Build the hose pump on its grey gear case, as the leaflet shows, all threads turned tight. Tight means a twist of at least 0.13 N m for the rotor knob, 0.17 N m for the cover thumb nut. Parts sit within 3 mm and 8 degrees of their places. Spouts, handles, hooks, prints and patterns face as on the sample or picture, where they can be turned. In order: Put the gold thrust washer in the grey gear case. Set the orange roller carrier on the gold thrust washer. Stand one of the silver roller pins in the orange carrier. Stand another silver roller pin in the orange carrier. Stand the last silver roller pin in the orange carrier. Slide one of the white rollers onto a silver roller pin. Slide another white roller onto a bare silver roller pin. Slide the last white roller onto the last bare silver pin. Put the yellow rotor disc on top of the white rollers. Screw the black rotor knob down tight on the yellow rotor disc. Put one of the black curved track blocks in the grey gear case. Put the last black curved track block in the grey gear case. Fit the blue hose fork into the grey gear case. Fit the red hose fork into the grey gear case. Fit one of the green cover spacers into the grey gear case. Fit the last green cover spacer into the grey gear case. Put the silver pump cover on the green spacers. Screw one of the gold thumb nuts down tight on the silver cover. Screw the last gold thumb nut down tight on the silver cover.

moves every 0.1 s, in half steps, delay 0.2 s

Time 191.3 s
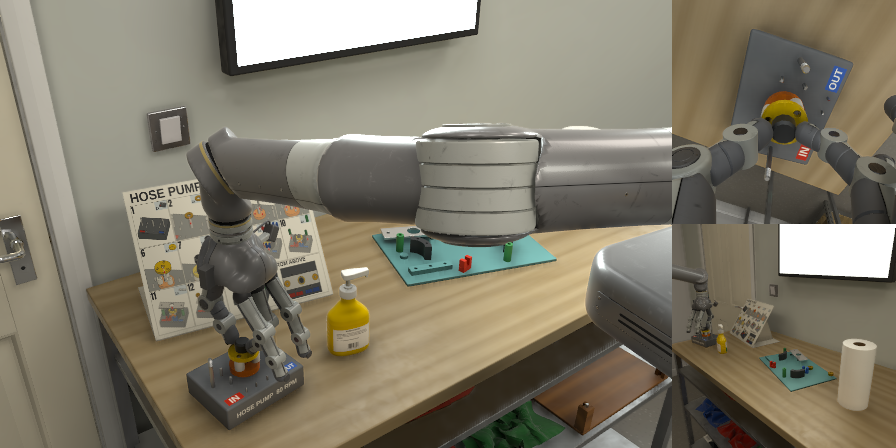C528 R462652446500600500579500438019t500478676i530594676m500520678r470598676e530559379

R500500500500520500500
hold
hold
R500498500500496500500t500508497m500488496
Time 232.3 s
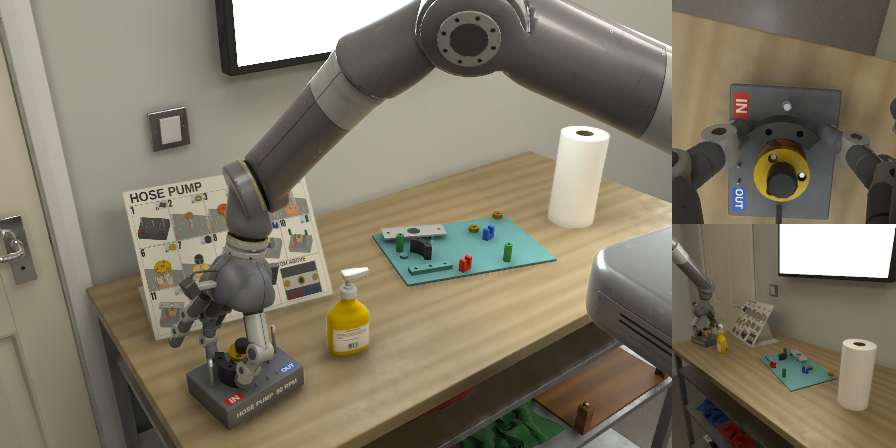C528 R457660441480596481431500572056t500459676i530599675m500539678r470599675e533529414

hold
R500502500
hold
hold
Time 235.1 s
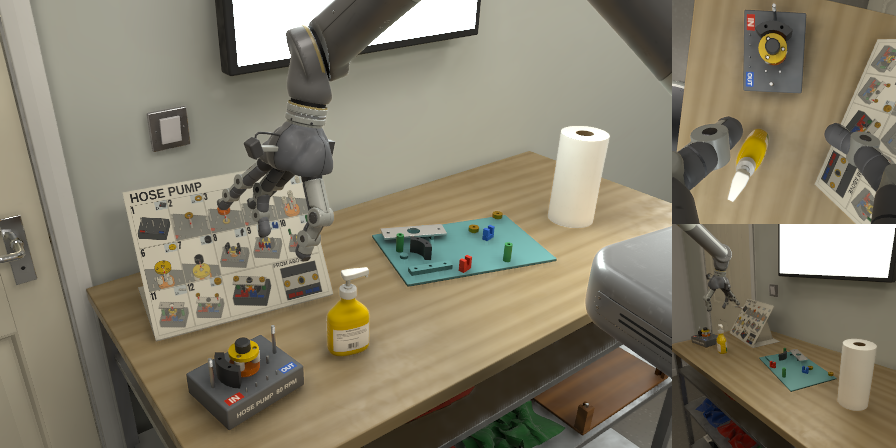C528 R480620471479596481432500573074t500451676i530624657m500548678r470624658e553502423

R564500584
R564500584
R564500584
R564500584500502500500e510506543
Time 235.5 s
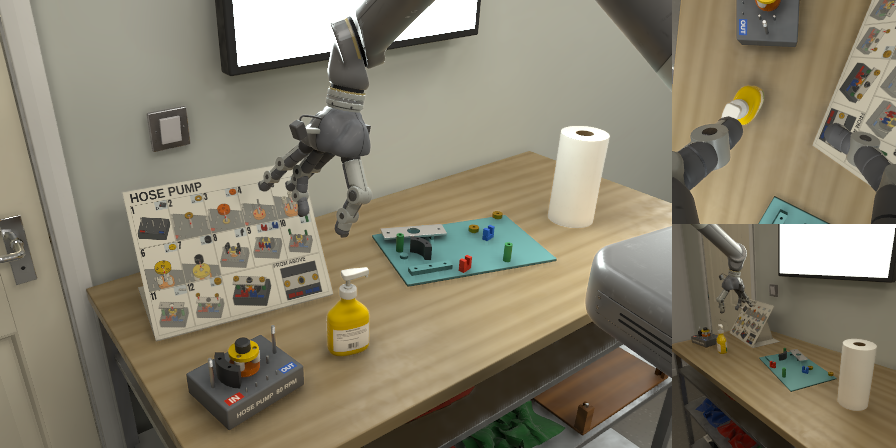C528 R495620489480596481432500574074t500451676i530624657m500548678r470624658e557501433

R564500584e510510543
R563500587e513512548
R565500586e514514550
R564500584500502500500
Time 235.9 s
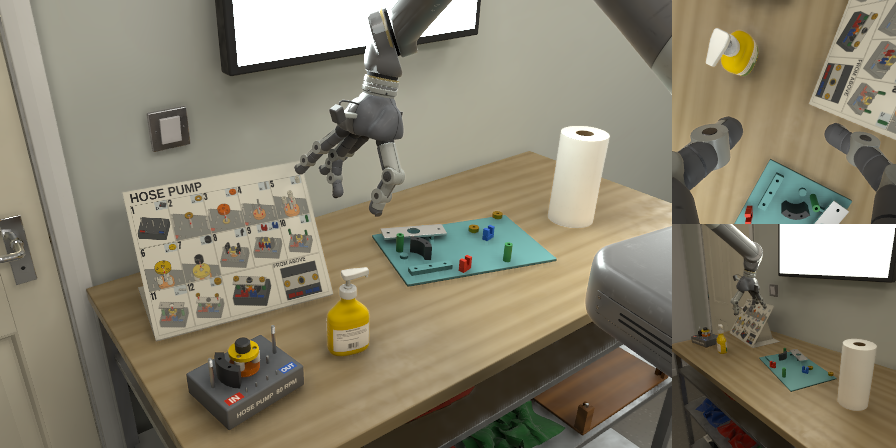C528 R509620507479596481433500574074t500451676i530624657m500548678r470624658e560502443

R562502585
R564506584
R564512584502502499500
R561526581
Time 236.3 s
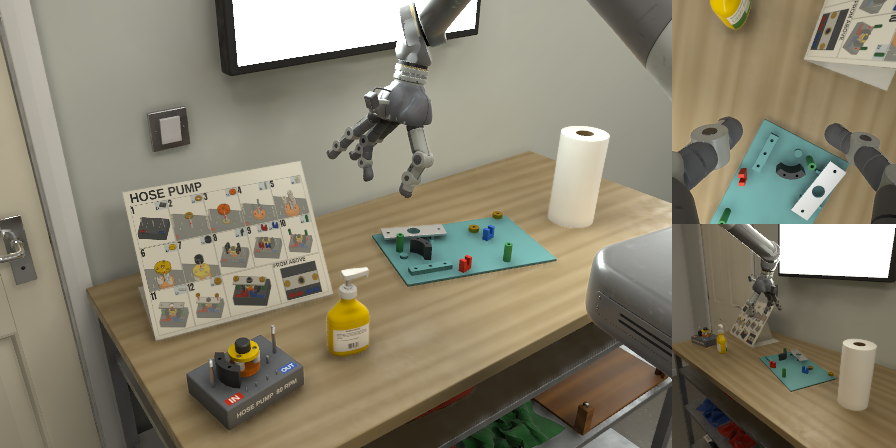C528 R524620526479596481433500575074t500451676i530624657m500548678r470624658e564506455

R557542574e508544560
R548562564500502500500e503554557
R539578554e503558555
R529590538e500558548
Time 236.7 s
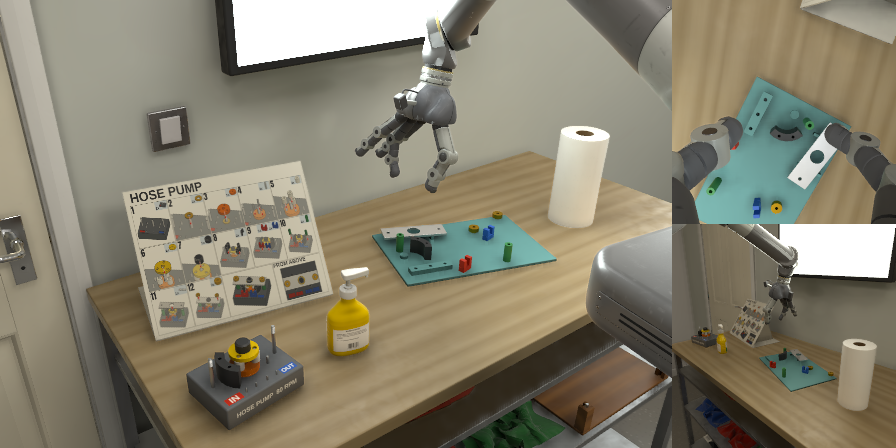C528 R537627543479596482434500575074t500451676i530624657m500548678r470624658e567513468

R517594524e496556538
R509590512e493552529
R503576503
R499560498
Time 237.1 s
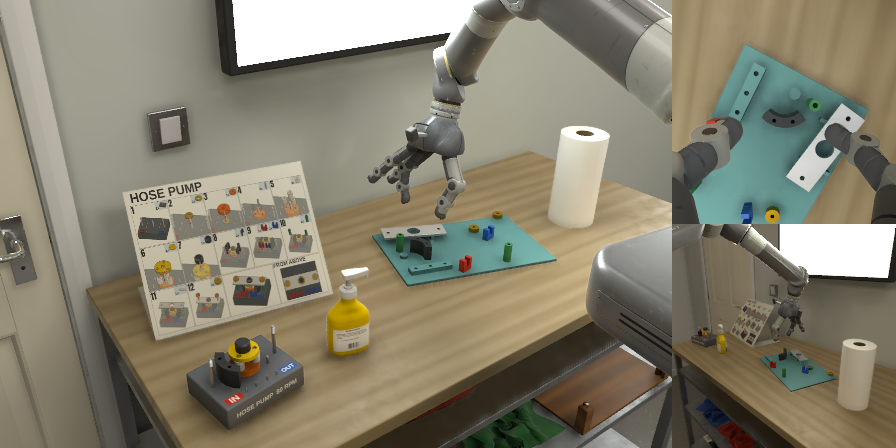C528 R543647550480596481434501575074t500451676i530624657m500548678r470624658e568527479

R499544498
R500524500
hold
hold
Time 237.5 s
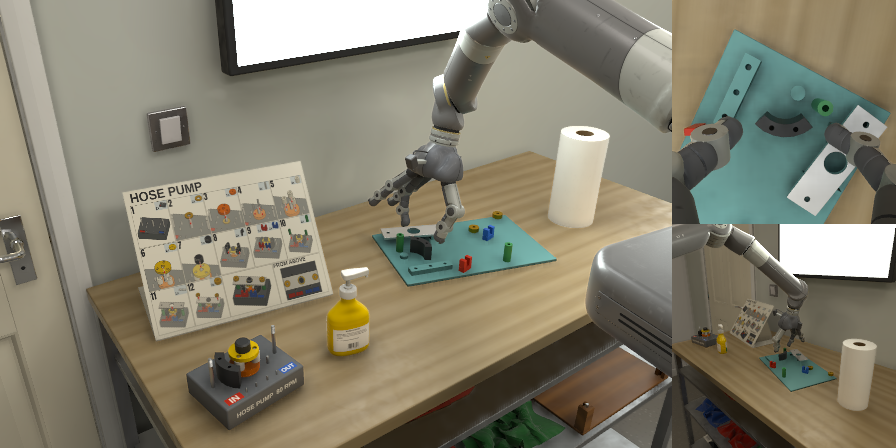C528 R543660550479596481434501576074t500451676i530624657m500548678r470623658e567535483

hold
hold
hold
R500514500500502500500
R500528500
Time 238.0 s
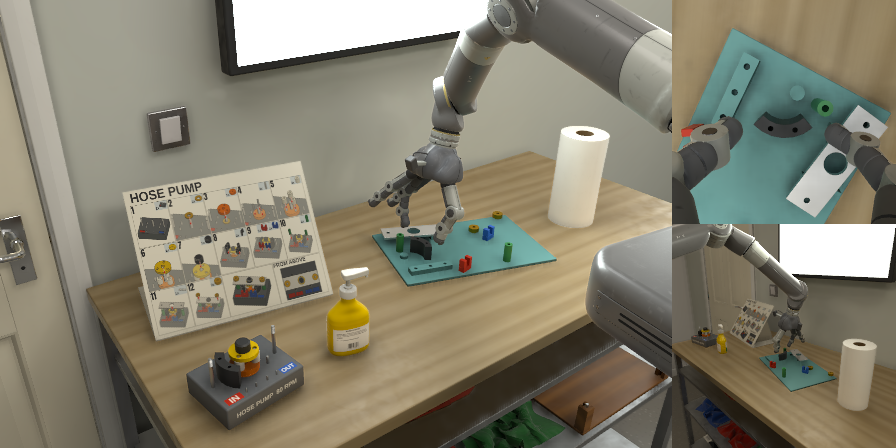C528 R543660551479596482435500576074t500451676i530624657m500548678r470623658e567535484

R502534499
R502532499
R502526499
R500520500
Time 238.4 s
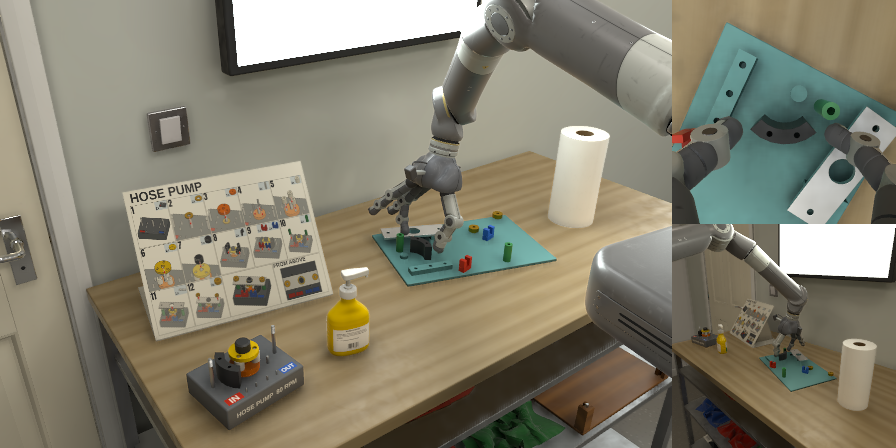C528 R543665551479596482435500576074t500451676i530624657m500548678r470623658e567538485

R498510501
hold
hold
hold
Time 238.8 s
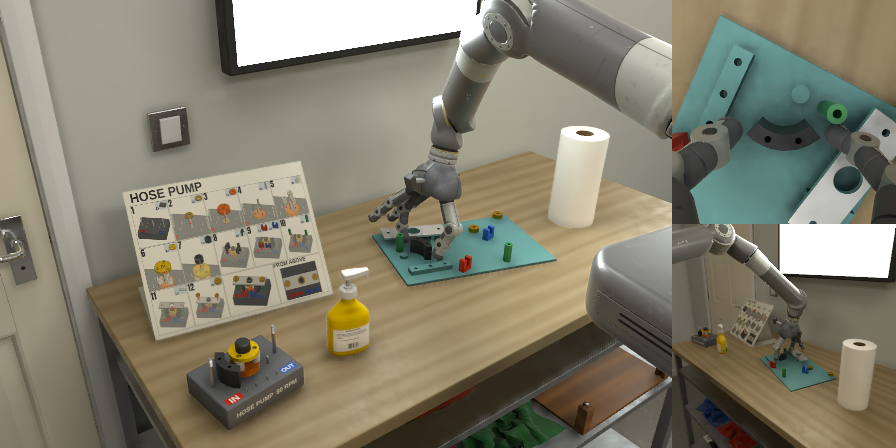C528 R543669551479596482435500576074t500451676i530624657m500548678r470623658e566541486

hold
Rt500505500m500495500
R502500499
Rt500505500m500495500
Rt500505500m500495500
Rt500505500m500495500
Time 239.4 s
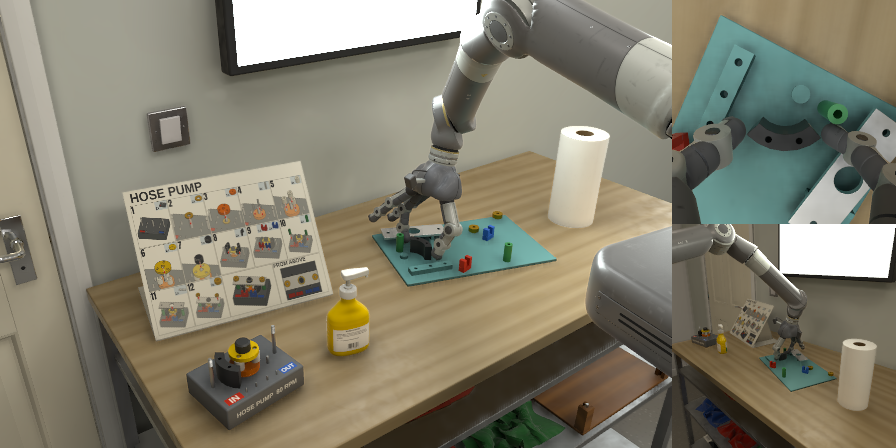C528 R543669551479596482435500576068t500453676i530624657m500544678r470623658e566541486

Rt500505500m500495500
Rm500494499r500501499
Rt500512498i500494505m500480496r500498502
Rt500521495i500493506m500467491r500494505
Rt500523494i500492506m500465489r500491507
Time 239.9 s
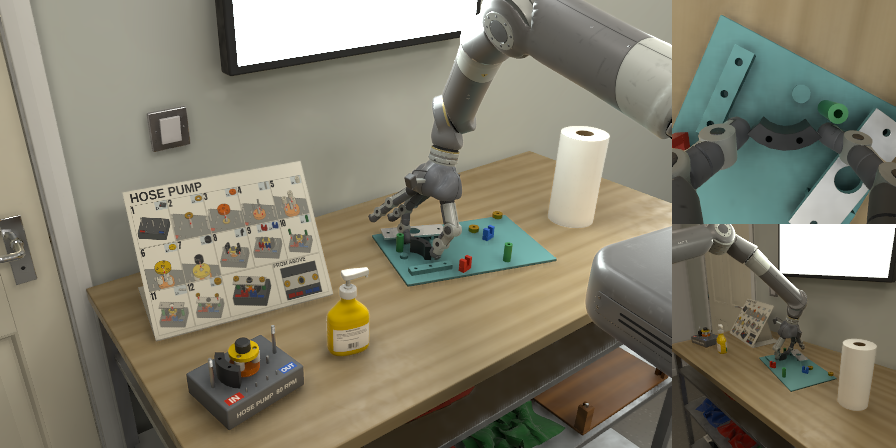C528 R543669551479596482435500576060t500458676i530624657m500540678r470623659e567541486

R500488500t500526493i500492506m500464488r500491507
R500470500i500492506r500494504
R500446500i500492505r500498502e498468484
R500428500t500525494i500492505
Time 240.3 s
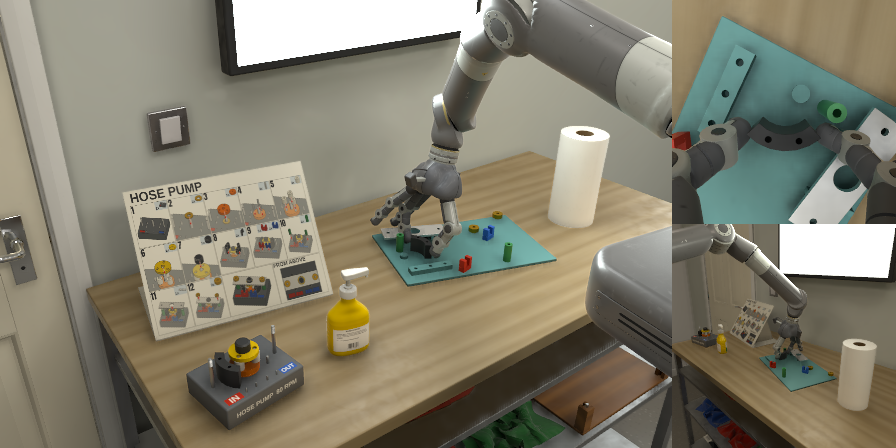C528 R543667551479596482435500576057t500459676i530614665m500539678r470610669e567541486

R498412499i500492505r500501499
R497400495i500492505r500499501
R492394488i500492504r500496502
R485398477i500493503r500497502e501440458
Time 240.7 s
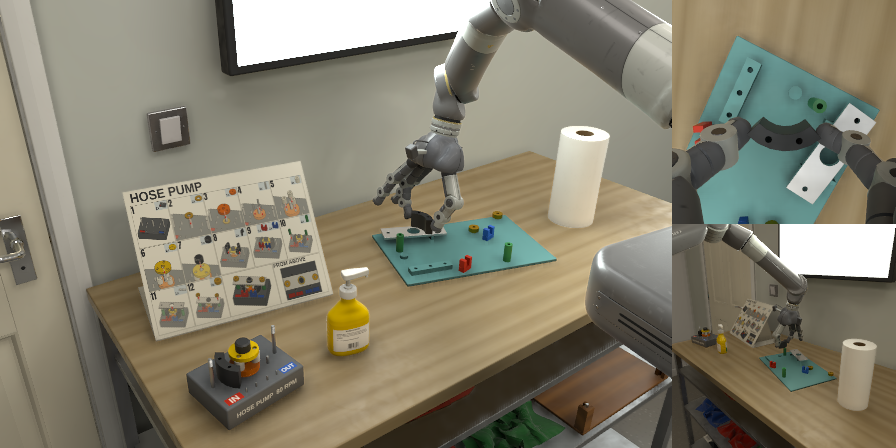C528 R543650550479596482435500576057t500459676i530604672m500539678r470608670e567531481

R471406462i500494502r500498501e495444450
R459418447r500497501e493444444
R451436433498498501500e492450440
R444456422i500500501r500497502
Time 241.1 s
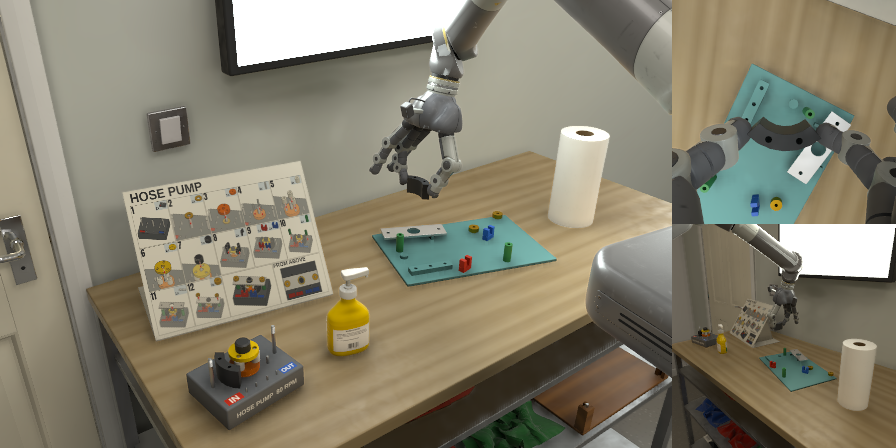C528 R538629544479596483435499576057t500459676i530595675m500539678r470605672e568517472

R438474417499498498500r500495502
R435486414499498498500
R437496413
R437498413498498501500r500497501
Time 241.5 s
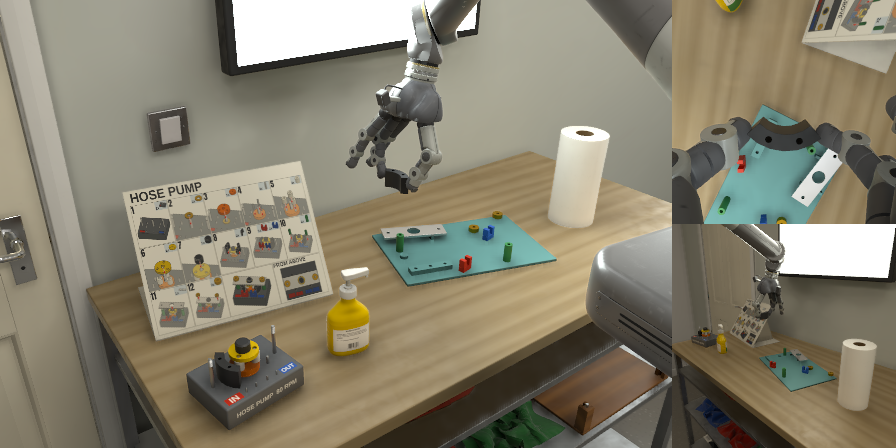C528 R525620527479596483434499576057t500459676i530595676m500539678r470599675e565507458

R437498411e481486445
R435500412
R435500412500498500500
R437498413
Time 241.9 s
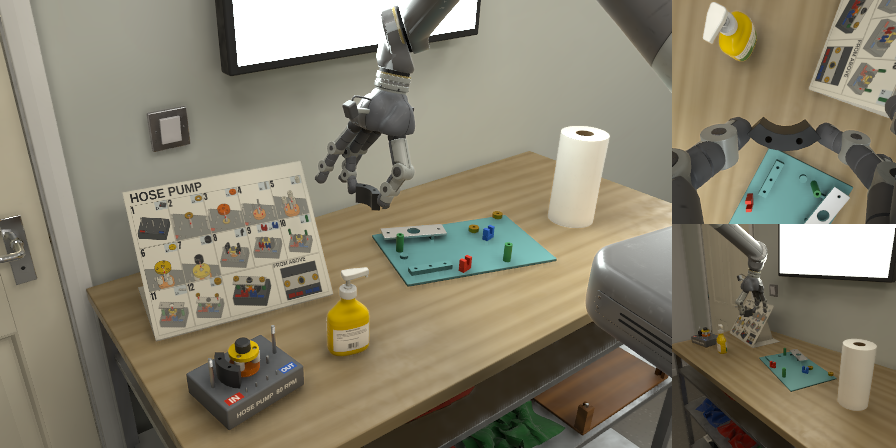C528 R511620508479596482434500575057t500459676i530595677m500539678r470595676e562502446

R437498413498498501500
R437500413
R437502413500498500500e484502448
R437502413
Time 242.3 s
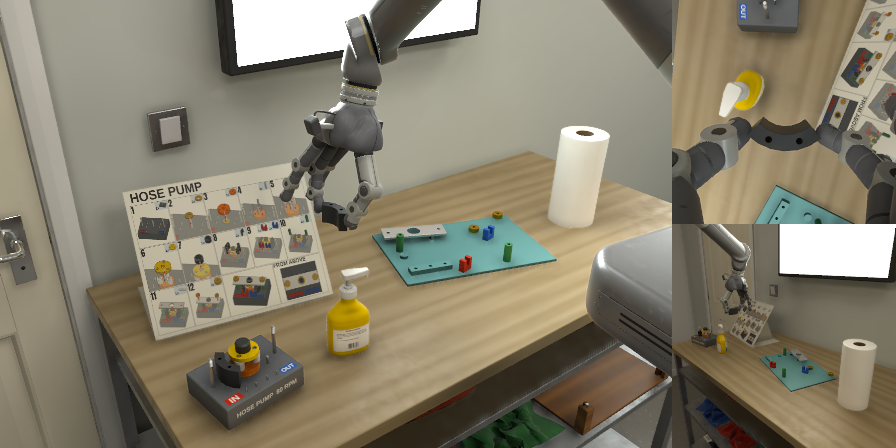C528 R498620491480596481433500574057t500459676i530595677m500539678r470595676e559500435

R437508413
R438518415
R444536422
R447554427500498500500
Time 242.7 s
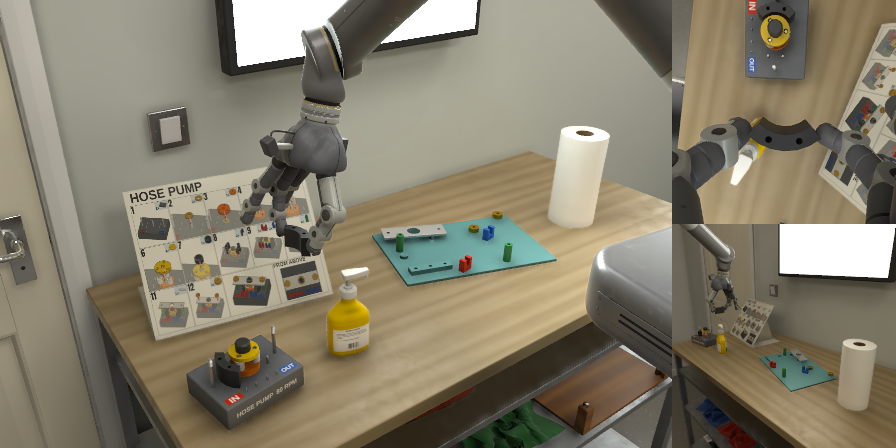C528 R482621470480596481433500574057t500459676i530595677m500539678r470595676e555501425

R457572439e458542476
R468586457e458548484
R480590472e462548496
R490582486e469544506
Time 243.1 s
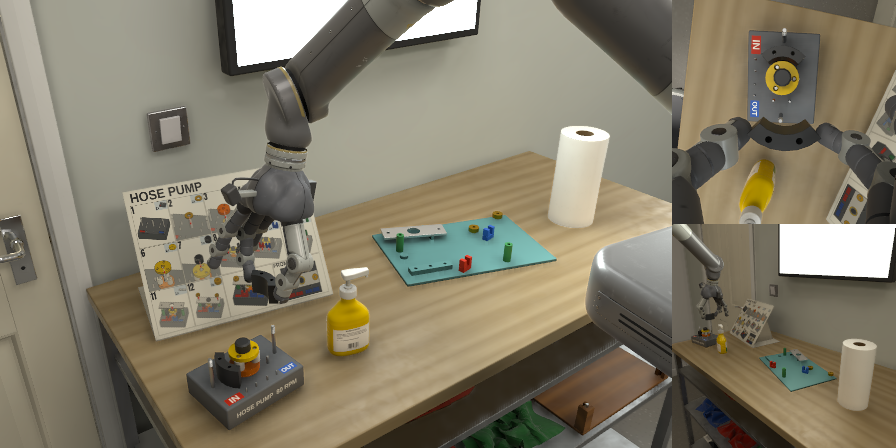C528 R471635455481596481432501573057t500459676i530595677m500539678r470595676e547508418

R497568495e476536511
R500554500e484528510
R501534502501498502500e489518507
R502514499
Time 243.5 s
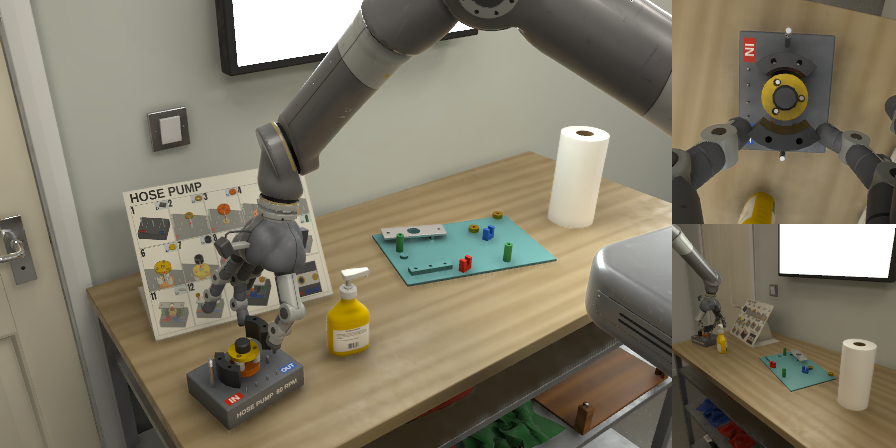C528 R468652452481596481432501573057t500459676i530595677m500539678r470595676e539518419

R500500500501500502500
hold
hold
hold
